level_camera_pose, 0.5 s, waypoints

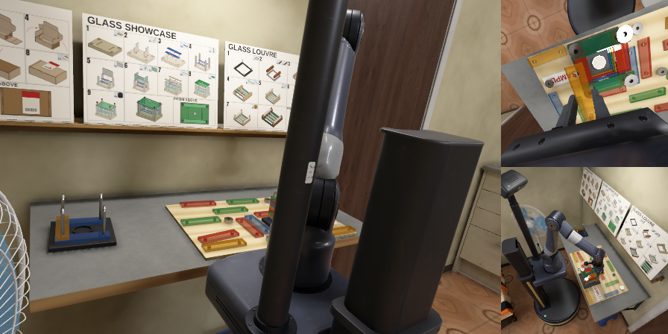R 230 300 1063, 1 100 1, -87 1 -49, 29. Base. Camera 463, 3 26 97, 99 -14 0
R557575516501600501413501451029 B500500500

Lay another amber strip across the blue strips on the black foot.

R512570498500600501412500452019
